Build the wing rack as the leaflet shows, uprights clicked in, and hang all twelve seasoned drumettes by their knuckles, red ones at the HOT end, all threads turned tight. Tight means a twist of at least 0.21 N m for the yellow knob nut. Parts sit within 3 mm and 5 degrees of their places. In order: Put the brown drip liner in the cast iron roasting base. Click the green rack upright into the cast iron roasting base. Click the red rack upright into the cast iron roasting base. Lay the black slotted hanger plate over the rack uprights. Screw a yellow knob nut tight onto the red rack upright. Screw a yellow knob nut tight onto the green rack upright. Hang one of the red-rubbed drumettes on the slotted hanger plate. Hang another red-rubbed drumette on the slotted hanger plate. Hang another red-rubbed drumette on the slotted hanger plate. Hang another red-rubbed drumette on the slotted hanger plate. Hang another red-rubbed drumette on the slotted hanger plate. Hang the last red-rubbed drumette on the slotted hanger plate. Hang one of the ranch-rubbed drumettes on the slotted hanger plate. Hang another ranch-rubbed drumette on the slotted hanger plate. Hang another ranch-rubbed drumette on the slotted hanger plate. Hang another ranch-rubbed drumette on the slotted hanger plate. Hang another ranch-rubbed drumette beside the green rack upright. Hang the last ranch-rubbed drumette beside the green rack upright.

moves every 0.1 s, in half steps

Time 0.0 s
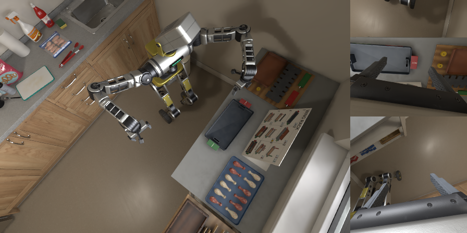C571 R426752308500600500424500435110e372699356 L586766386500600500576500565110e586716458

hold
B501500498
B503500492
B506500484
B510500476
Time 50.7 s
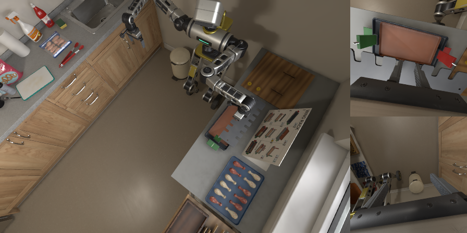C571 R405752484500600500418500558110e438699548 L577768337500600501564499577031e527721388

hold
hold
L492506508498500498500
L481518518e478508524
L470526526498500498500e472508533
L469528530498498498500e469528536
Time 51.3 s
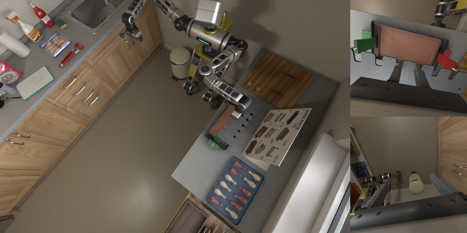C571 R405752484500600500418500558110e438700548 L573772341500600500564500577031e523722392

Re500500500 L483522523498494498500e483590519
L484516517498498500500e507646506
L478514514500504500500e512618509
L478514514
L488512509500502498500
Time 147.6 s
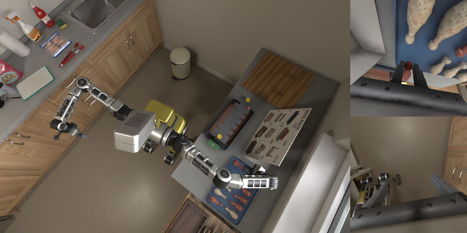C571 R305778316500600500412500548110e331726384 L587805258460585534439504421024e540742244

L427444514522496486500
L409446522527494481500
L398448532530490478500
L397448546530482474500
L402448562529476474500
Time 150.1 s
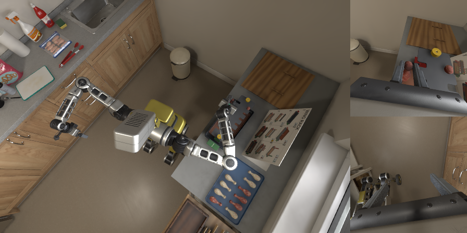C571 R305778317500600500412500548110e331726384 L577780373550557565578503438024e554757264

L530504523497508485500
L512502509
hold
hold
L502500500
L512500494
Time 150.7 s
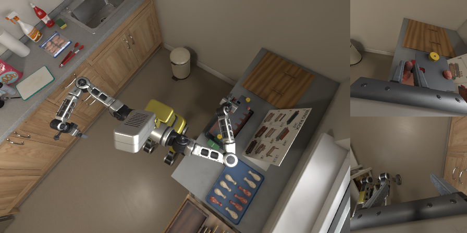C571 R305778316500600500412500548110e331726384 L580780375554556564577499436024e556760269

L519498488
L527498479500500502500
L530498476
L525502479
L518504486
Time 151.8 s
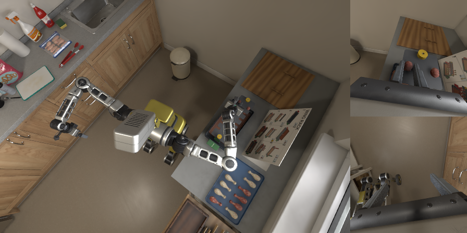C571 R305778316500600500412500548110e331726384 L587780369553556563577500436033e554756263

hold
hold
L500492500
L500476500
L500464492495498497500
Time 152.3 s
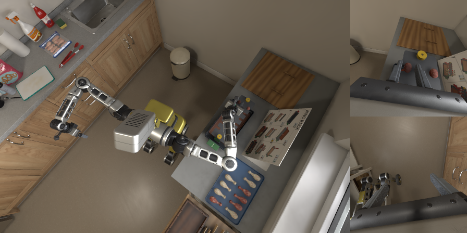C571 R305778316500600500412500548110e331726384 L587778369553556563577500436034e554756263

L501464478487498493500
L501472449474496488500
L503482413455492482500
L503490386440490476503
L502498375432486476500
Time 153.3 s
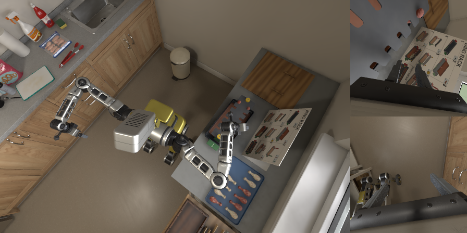C571 R305778316500600500412500548110e331726384 L588775317565575514576436491037e535737239

L489532375441476499500
L491534377444476502500
L491534377448476505500
L491536377451478507500
L491538377455478510500
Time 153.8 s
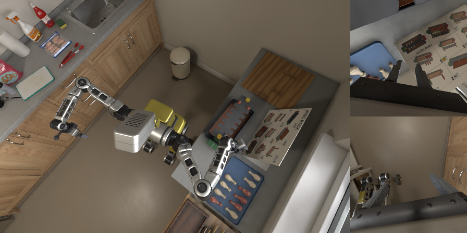C571 R305778316500600500412500548110e331726384 L585784283563577489574445540037e513725229

L491540377457478511500
L491538377457480511500
L490538379457482511500
L492540379459482511500
L492540381460484514500
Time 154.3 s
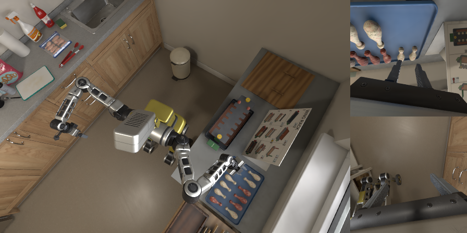C571 R305778316500600500412500548110e331726384 L583795249559575470567475570037e500719228

L492538383462486514500
L493530404469488511500e501492504
L497520434478494507500e505494503
L498512465489498504500
L499506487496498501500
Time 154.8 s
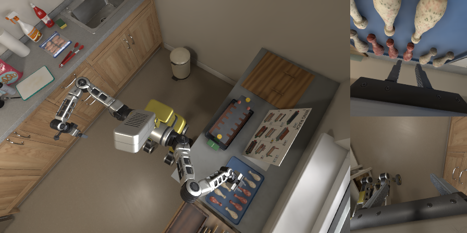C571 R305778316500600500412500548110e331726384 L582803227556571457561499579037e499718229

hold
hold
hold
hold
L497512503
L495526505
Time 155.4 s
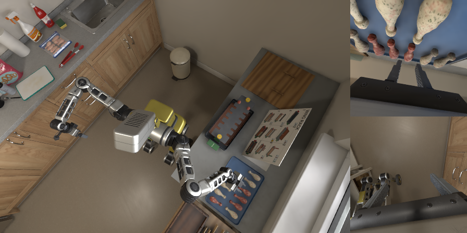C571 R305778316500600500412500548110e331726384 L581804227557570457560500580037e500718228

L495546503502498502500
L498558502
L500550500500500500500
L500534502
L500516502
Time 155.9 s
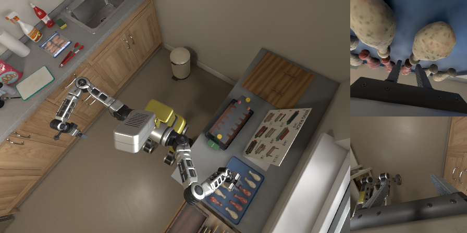C571 R305778316500600500412500548110e331726384 L581816228557571458560500580037e504727225

L500504500
hold
L500500500500500500463
L500500500
hold
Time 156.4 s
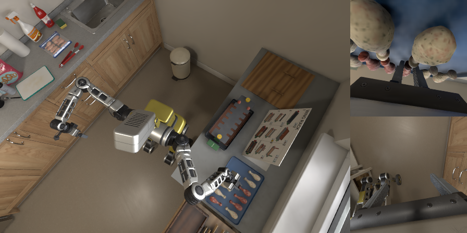C571 R305778316500600500412500548110e331726384 L581816228557571458560500580024e504727225

hold
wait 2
L500482500
L500460500
L500444510505502497500
L498438526513506495500
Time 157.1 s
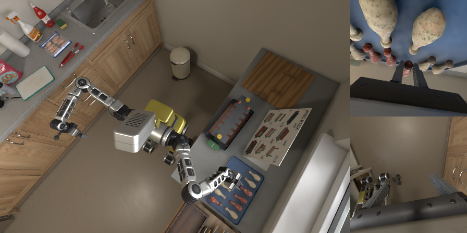C571 R305778316500600500412500548110e331726384 L581807229557571459561497579024e501722227

L497440561531516489500
L496448598547526482500
L496454618557532482500e486514491
L499458623563534484500e498522489
L500460625565536486500
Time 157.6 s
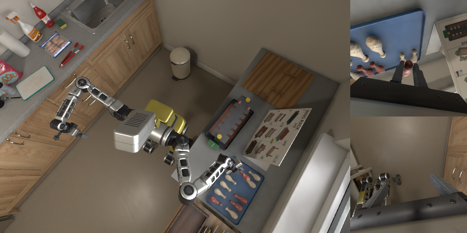C571 R305778316500600500412500548110e331726384 L580794257559578480575455548024e495722226

L502462626566536490500
L506464626565534494500
L514466628566532497500
L522470628567530501500
L531474626567530505500
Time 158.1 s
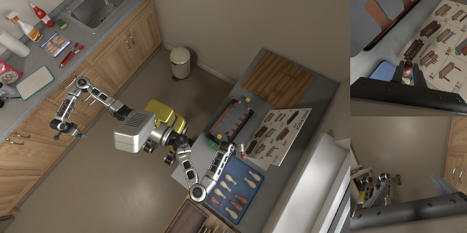C571 R305778316500600500412500548110e331726384 L583784292559580511581442488024e509733225

L540480624566526509500
L546484623565524511500
L550486622564522515500
L550488622562520516500
L547490619559518520500
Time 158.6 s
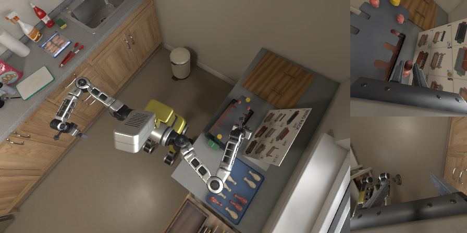C571 R305778316500600500412500548110e331726384 L595780326554572545579475445024e532744235

L543492610555514521500
L532496583539510517500
L521498552524506512500
L511498523513504505500
hold
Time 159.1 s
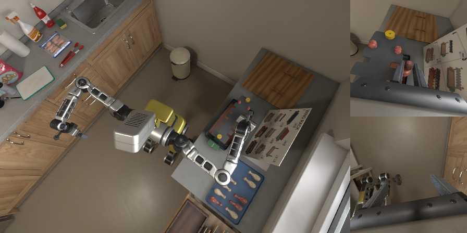C571 R305778316500600500412500548110e331726384 L601779342549564560576502436024e542749244

hold
L491502504
L481502512498498500500
L473502521
L470502524
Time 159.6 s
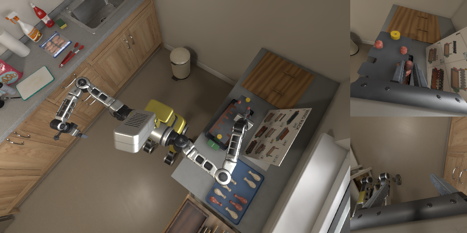C571 R305778316500600500412500548110e331726384 L597780345549564559577501436024e543749245

L475504521
L484504515
L492502506
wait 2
L500500500
hold
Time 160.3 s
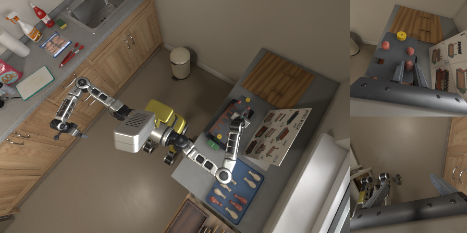C571 R305778316500600500412500548110e331726384 L594780348549564560577501436024e544750246

L500500500498500498500
L500500502498500498510
L500500502500500500500
hold
hold
L500498500
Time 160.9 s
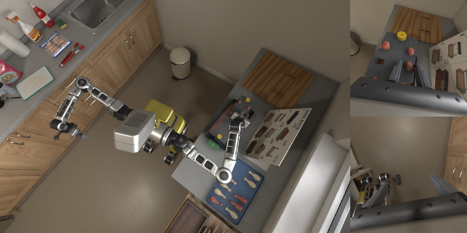C571 R305778316500600500412500548110e331726384 L594780348549564559577500436034e544750247

L500484500
L498470498
L495468487501500504500
L490474471504502511500
L483490439505506524500
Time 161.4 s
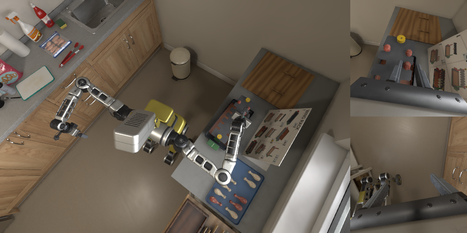C571 R305778316500600500412500548110e331726384 L593774345547565560576504436034e543749245

L474506408507508534500
L466518388505510540500
L463524383505510542503
L463526381504512544500
L466528379502514546500
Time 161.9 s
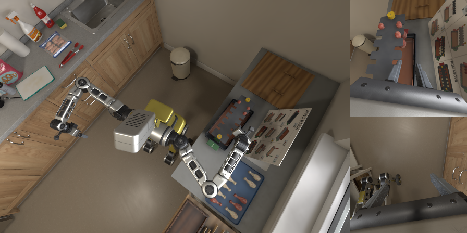C571 R305778316500600500412500548110e331726384 L584778316527575560563533430037e523748228

L463530381500516545500e438510467
L463530381498516545500
L464530379494518544500
L464530379492520543500
L461530381490520543500
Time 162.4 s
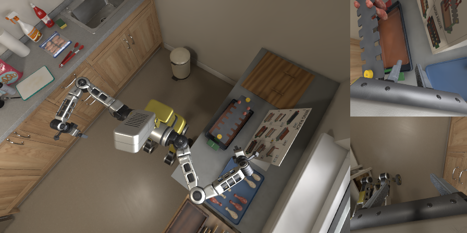C571 R305778316500600500412500548110e331726384 L575786283505583555533551421037e508748221

L462530379488520542500
L464528379486522542500
L462528379484524542500
L462526379482524541500
L460526378481524539500
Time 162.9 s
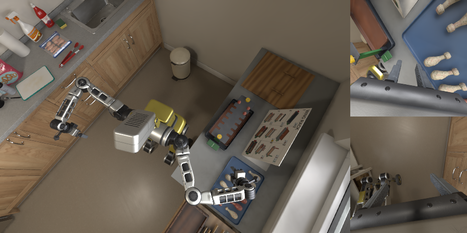C571 R305778316500600500412500548110e331726384 L565793251483586547495547412037e502742220

L459526380477524538500
L460526378476524535500
L459524380474524535500e524478512
L457524380472524533500e534482512
L459522384473522531500e538494513
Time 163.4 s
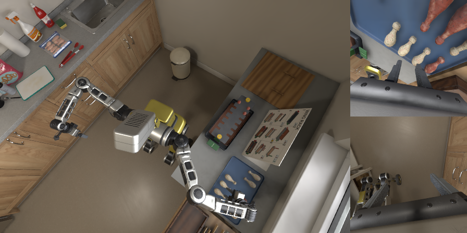C571 R305778316500600500412500548110e331726384 L554799219464586535463522410037e507738223

L463520393473520527500
L471514418479516522500
L481510447485510513500
L492506474490504506500
L498502491495500503500
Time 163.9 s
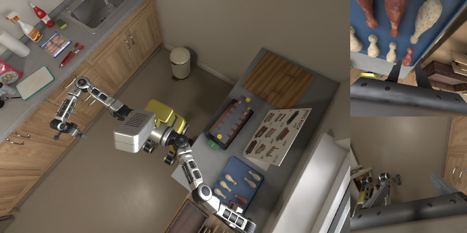C571 R305778316500600500412500548110e331726384 L547803200455585528450501414037e513741224

hold
L500500500
L500502502
L499512504500504500500
L499526506500506500500
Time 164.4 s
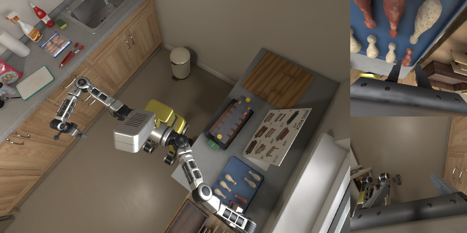C571 R305778316500600500412500548110e331726384 L547804200454585527449500414037e513741224

L499548506
L499560504498502502500
L502550502
L500532500500500500500
L500516498
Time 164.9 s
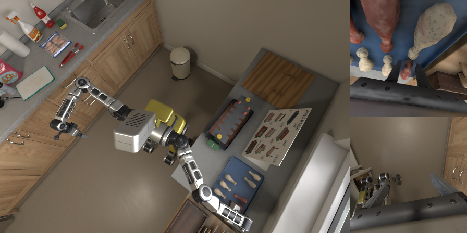C571 R305778316500600500412500548110e331726384 L547816201455585528447500415037e514748224

hold
hold
L500500502500500500463
hold
hold
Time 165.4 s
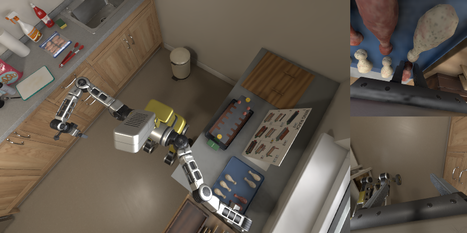C571 R305778316500600500412500548110e331726384 L547817201455585528447500415024e514748224

hold
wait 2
L500480498
L500462500
L498450508502498498500
L495446521506494499500
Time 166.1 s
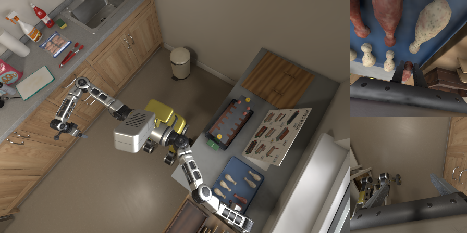C571 R305778316500600500412500548110e331726384 L547810202455585528448500415024e513744223

L488446555515482499500e471446502
L480452590525472497500e464436504
L475460611532466495500e462444504
L473466621536464494500e466452507
L472470625537464492500e464466504
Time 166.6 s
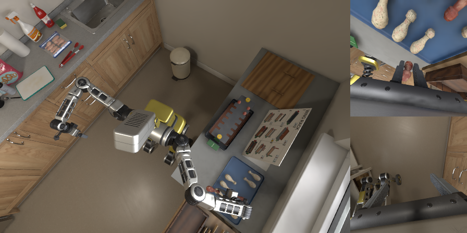C571 R305778316500600500412500548110e331726384 L541798225450580534472522407024e504729224

L472470625536464488500
L470470622537464484500
L468470622537462482500
L470470622536462477500
L472470623534464475500
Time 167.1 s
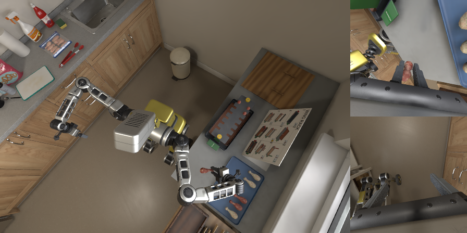C571 R305778316500600500412500548110e331726384 L533790259449576540510552415024e493727223

L472470623531466472500
L474470625532466468500
L478468624530468466500
L484468626529470463500
L496470628525474461500
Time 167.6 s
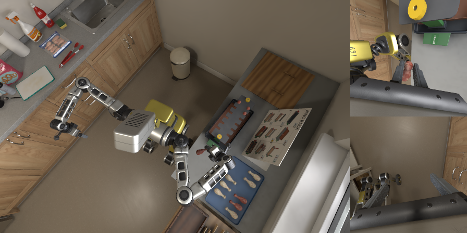C571 R305778316500600500412500548110e331726384 L526781292458578546552562441024e493734221

L510474627524478458500
L527480625520486457500
L542484624518494457500
L557490620516500455500
L571496614516506455500
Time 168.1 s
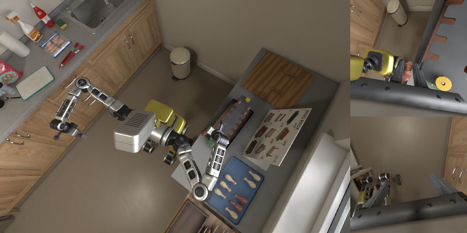C571 R305778316500600500412500548110e331726384 L534777325485583554579543457024e516733228

L582500609516514455500
L587500604516518455500e579482561
L587502596516520456500e578496565
L585504587516520458500e576516562
L586506583516522458500e582550566
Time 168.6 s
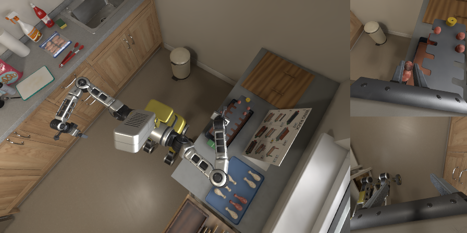C571 R305778316500600500412500548110e331726384 L556779351525573563584515449024e538731245

L590504582518524459500e585596577
L577502567516522467500e567604568
L554502543512518476500
L530500521507512485500
L512498509
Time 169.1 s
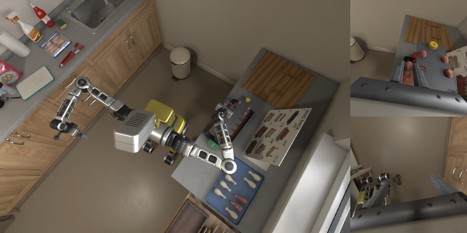C571 R305778316500600500412500548110e331726384 L572780366553556564577500436024e552751259

hold
hold
hold
hold
L512498494500498500500
L522496486
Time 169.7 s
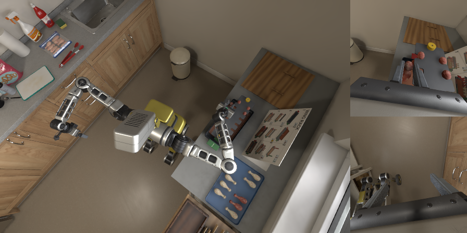C571 R305778316500600500412500548110e331726384 L574780365553556564577500436024e552751259

L528498478
L530500476
L525502479
L518504486498500500500
L508502492
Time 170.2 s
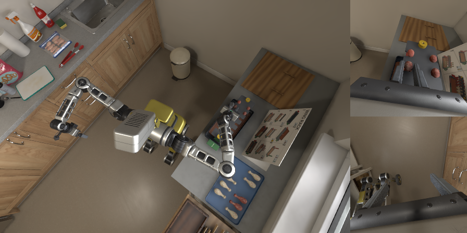C571 R305778316500600500412500548110e331726384 L580780360553556564577500436024e548741254

L503500497
hold
hold
L500500500500500500510
hold
hold
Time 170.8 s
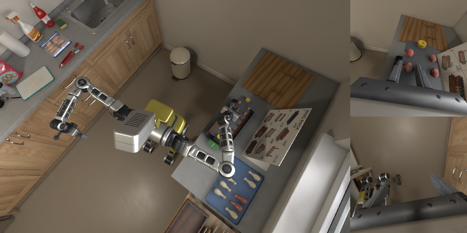C571 R305778316500600500412500548110e331726384 L580780360553556563577499436034e547741253

hold
L500490500
L500470502
L501456494497500497500
L505452479491502494500
